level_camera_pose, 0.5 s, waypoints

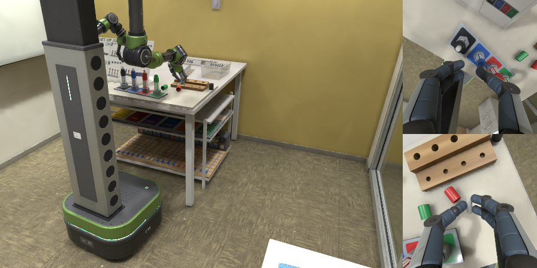R -112 588 1890, 26 88 39, 78 4 -62, 6, tips 0 -13 146, 12 10 147, -12 10 147. L -453 476 1949, 0 100 0, 99 0 13, 20, tips 0 20 146, 12 -18 147, -12 -18 147. Base. Camera 1437, 1 45 89, 100 -2 0
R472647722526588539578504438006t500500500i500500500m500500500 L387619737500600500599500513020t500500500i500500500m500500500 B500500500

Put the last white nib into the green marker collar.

R453629719557541572578502437000t500507497i500495498m500495498 L387619737500600500599500513021
